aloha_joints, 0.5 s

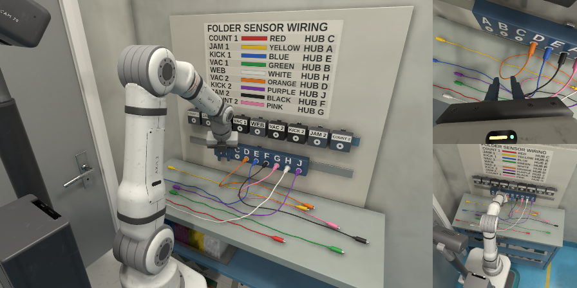R joints -8 8 118 12 35 -30, 539 94 175, 31 17 -94, 48 -88 0, 24. Torso joints 464. Base. Camera -228 -434 671, 73 53 -43, 58 -82 -3
[-0.137, 0.146, 2.066, 0.218, 0.607, -0.527, 0.22, 0.464, 0.000, 0.000, 0.000]

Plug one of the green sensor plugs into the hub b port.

[-0.216, 0.019, 2.256, 0.388, 0.625, -0.974, 0.22, 0.464, 0.000, 0.000, 0.000]
